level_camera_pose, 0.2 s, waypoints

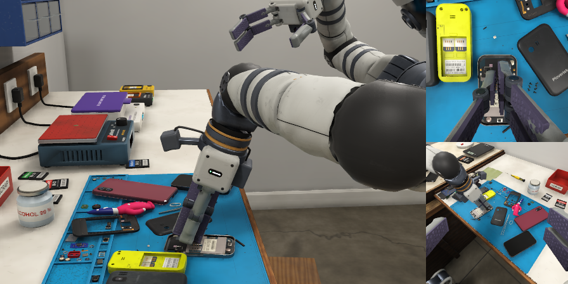R 88 94 870, -58 50 -64, -72 5 69, 120. L -35 343 634, -34 94 6, 8 -3 100, 3. Camera 374, 0 31 95, 100 0 0
R522523468442550436428505569120 L491586408466594506508497600003

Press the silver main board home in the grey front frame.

R522523467 L491588408466594505508498600007
